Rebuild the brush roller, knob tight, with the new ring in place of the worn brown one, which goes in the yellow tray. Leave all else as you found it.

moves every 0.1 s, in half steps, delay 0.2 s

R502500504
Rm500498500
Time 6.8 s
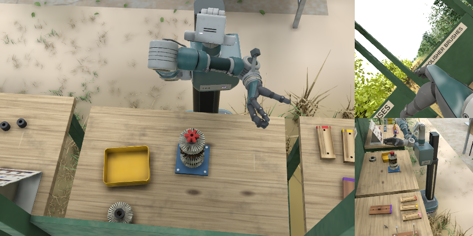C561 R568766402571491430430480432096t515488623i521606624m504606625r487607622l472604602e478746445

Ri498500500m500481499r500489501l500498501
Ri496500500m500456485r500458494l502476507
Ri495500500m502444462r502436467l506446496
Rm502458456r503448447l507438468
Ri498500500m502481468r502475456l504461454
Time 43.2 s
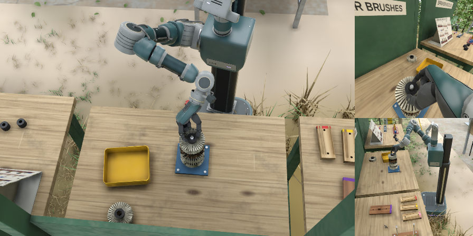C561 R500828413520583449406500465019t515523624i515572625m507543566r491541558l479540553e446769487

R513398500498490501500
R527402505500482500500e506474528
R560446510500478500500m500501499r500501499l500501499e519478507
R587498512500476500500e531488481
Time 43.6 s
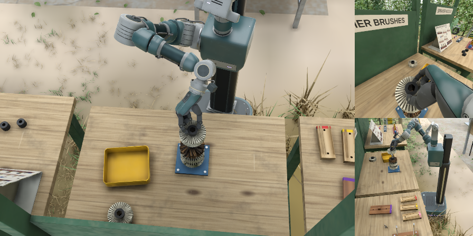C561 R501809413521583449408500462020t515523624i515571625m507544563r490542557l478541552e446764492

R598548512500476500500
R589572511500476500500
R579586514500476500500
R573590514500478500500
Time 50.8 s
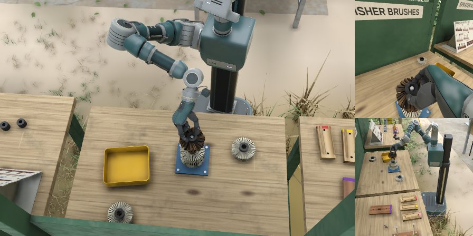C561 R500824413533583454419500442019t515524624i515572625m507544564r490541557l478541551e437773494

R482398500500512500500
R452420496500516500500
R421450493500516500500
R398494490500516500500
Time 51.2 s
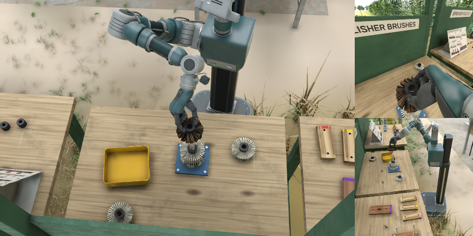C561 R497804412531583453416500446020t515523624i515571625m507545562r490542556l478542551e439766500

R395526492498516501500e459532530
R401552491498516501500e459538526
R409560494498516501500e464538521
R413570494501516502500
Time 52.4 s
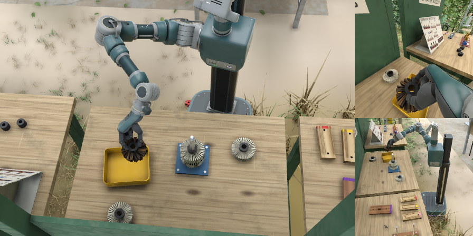C561 R441835406513583445403501478020t515523624i515571625m507545562r490542556l478542551e420787511

R454592497500516500500e489544485
R473586499e490550483
R492578502501506502500e491550485
R502566504e494538487
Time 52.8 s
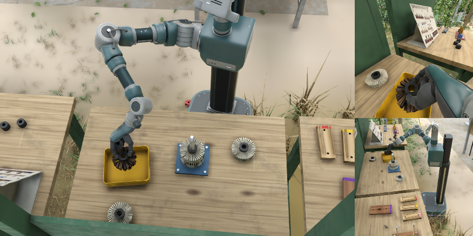C561 R430854405507583444401501488020t515523624i515571625m507545562r490542556l478542551e418795509

R504556503e497530488
R503542501e498518492
R503530501e499512494
R503514501
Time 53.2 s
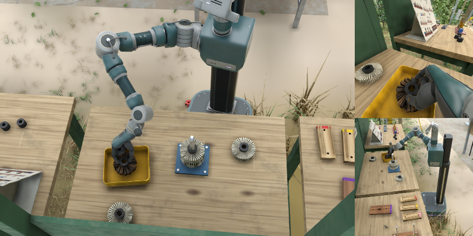C561 R429868405506583444401500490020t515523624i515571625m507545562r490542556l478542551e417803506

R504504503
hold
hold
R503500501t500510498i501490498
Rt499500500i500499500
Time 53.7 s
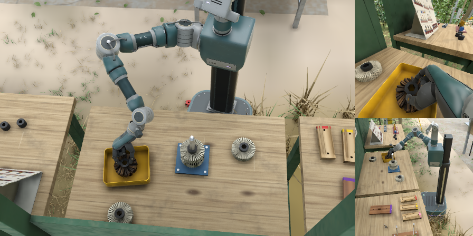C561 R429870405506582444401500490020t516523624i516571625m507545562r490542556l478542551e417804505

R503498501t500499500i500501500
Rt500498500i500501500
Rt500498500i500502500
R503494501t500498500i500502500
R504472498t500492500i500509500m500499504r500500503l500499503
R502444490498502501500i500508500m500498507r500499504
R502426466497504499500t499494500i500505500m500499508r500497504l501498506
R502426437497506499500m500499507r500499505l500499503
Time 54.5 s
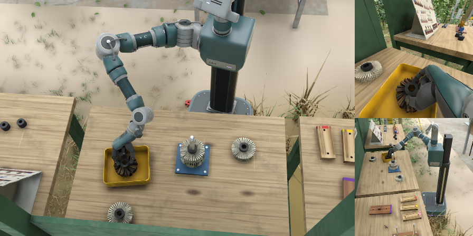C561 R429870405506583444401500490025t516520624i515575625m507545562r490542556l478542551e417804505

R501442411498506501500m499500505
R501460398498506501500r500500504l500500502e546482419
R501478394498508501500r500500502
R501490394496508502500r500500502
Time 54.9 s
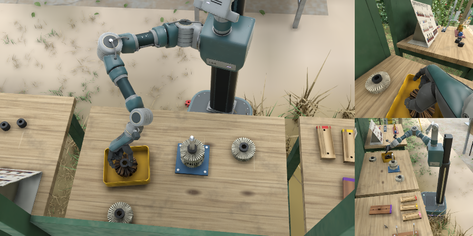C561 R429856396505582443400500493034t515513624i515581625m507543572r490540562l478540556e421799498

R499504394496508502500m500500501r500500502l501500502
R499516394496506502500
R499532399496506502500
R501544411496506502500
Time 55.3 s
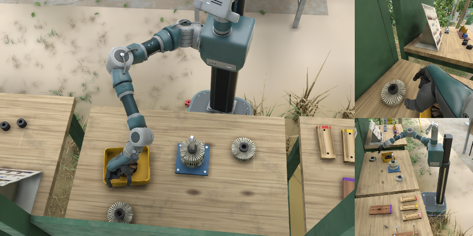C561 R429852371501581441400500498035t515512624i515581625m506543574r490540565l478539558e433799479

R501548440498506501500
R501544469498504501500
R499526489
R500510500
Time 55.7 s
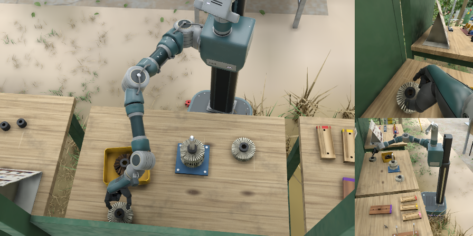C561 R429860353499581441400501502035t515512624i515581625m506543574r490540566l479539559e448809464

hold
hold
R503498501
hold
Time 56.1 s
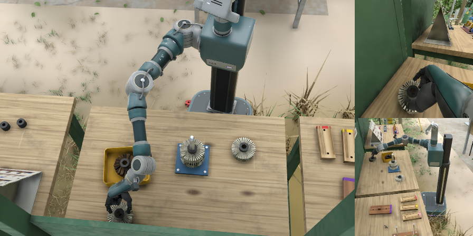C561 R428864351498580440400500503035t515512624i515581625m506543574r490540566l479539559e450812462

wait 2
R500514504
R498528505
R497536504
R501530502
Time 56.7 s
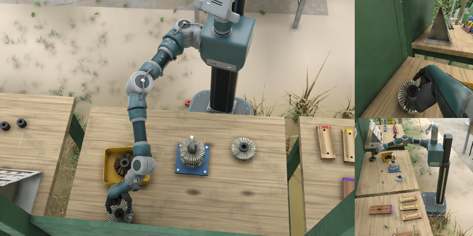C561 R428866351498580440400500503035t515512624i515581625m506543574r490540566l479539559e450813462

R504518503
R504504503
hold
hold
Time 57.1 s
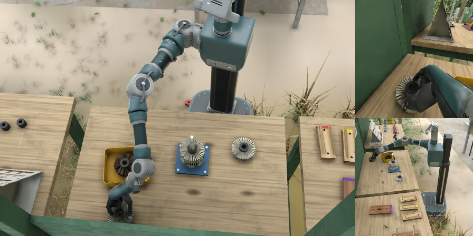C561 R428871351498580440400500503035t515512624i515581625m506543574r490540566l479539559e450816462

hold
Rt500503500i500497500
Rt500509500i500492500
Rt500512500i500488500
Rt500511500i500489500
Rt500501500i500498500
Rt501506499i501493498m500500498r500500498l500500499
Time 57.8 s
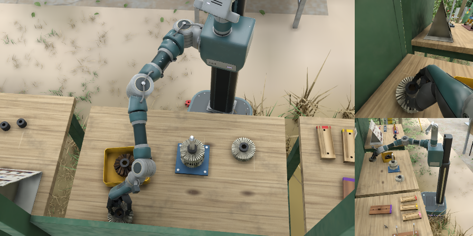C561 R428871352498580440400500503024t515519624i515575626m506543574r490540566l479539559e450816462

Rt501514497i502485496m500500497r500500497l500500497
Rt501518495i502481495
Rt501518495i502483495m500500497r500500497
Rt501521494i502479494m500500497r500500497l501501498
Rm501500497l501501498
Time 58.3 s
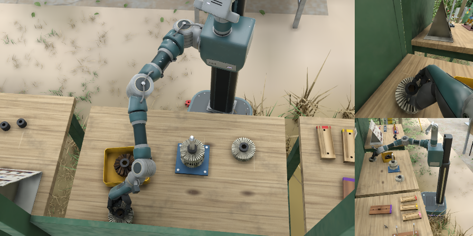C561 R428871352498580440400500503019t515523624i516571625m506543572r490540564l479540556e450816462

Rm501500497r500500497l501501498
Rt502521495m500500497r500500497l500500498
hold
Rm500500497r500501497l500500498
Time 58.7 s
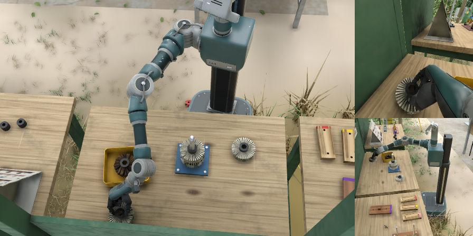C561 R428871352498580440400500503019t515523624i515571625m507543568r490540561l479540554e450816462

hold
hold
Rm500501498r499501499l500501499
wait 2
R504470505500498500500m500501499r500501499
R508444507500494500500
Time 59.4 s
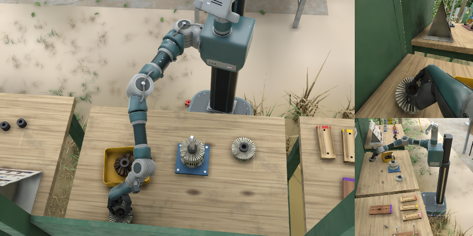C561 R428871352498580440400500503019t515523624i515571625m507544563r490542557l478541551e450816462

R520418519498490501500
R538412533500484500500
R551410543500482500500
R558416548500480500500e465436547
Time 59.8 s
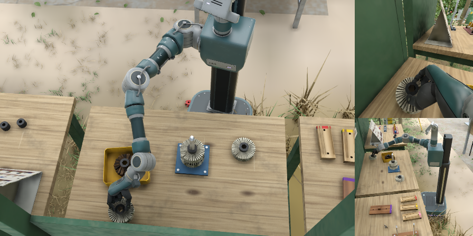C561 R430860354501580440400500498020t515523624i515571625m507545562r490542556l478542551e447810465

R563422550500480500500
R565424554500482500500
R567430555502482499500
R568432556502480499500
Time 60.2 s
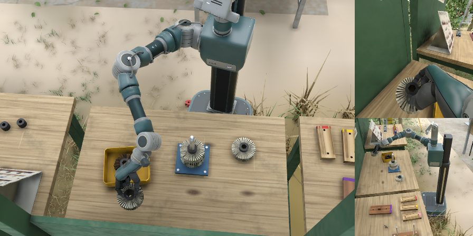C561 R442843364509580440401500484020t515523624i515571625m507545562r490542556l478542551e439797475

R571434557501480497500
R572436559499480498500
R574438558500480500500
R574440558500480500500
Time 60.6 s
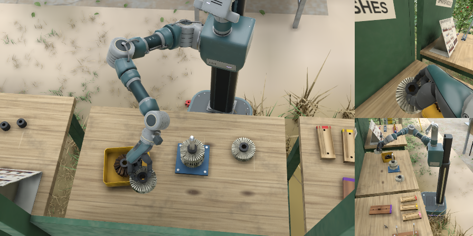C561 R456830376517580442404500471020t515523624i515571625m507545562r490542556l478542551e434788484

R576442559502480499500
R575446562502482499500
R578450563500480500500e500470529
R580452562500480500500e502470528
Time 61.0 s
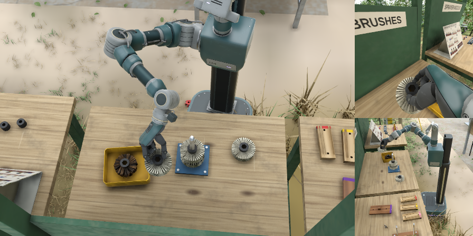C561 R471818388525580445409500458020t515523624i515571625m507545562r490542556l478542551e432782491

R581456564500480500500e503474525
R581464566502482499500e503478521
R580480567502482499500e503482516
R574496560500482500500e503488512
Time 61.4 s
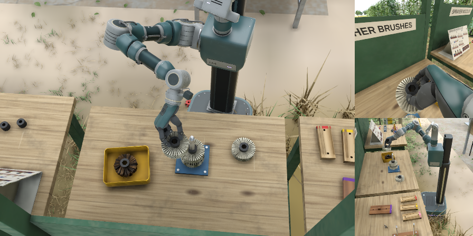C561 R487809401532580449415499447020t515523624i515571625m507545562r490542556l478542551e433776497

R553516543500484500500e498500505
R531528523500490500500
R513524509501494497500
hold
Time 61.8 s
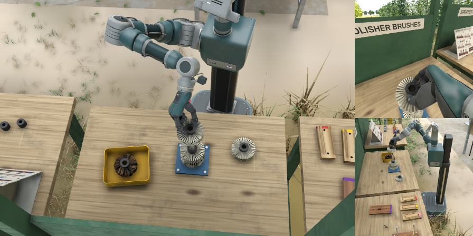C561 R499810412537580453422499437020t515523624i515571625m507545562r490542556l478542551e434773499

hold
hold
R501500497501502502500
R502504495501504502500
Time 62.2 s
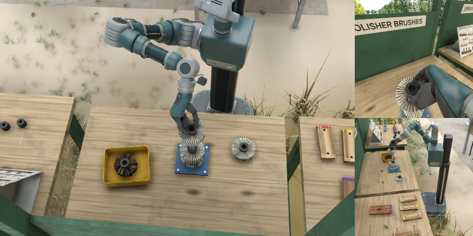C561 R500812413539580454423501436020t515523624i515571625m507545562r490542556l478542551e433774499

R502516495
R502526499
R501534502
R504534503
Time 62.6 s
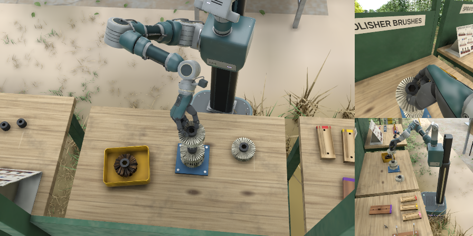C561 R500814412538580454422500437020t515523624i515571625m507545562r490542556l478542551e433774497

R504540503
R504546503
R503560501e496520486
R503570501e496524482
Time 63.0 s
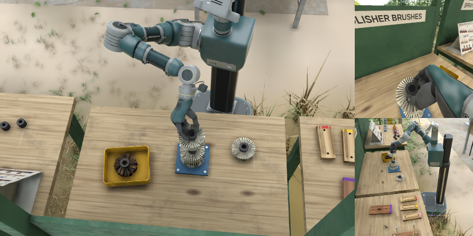C561 R500822412538580453422500438020t515523624i515571625m507545562r490542556l478542551e433777496

R504570503e495528480
R504560503e496528482
R503544501e498520486
R503530501
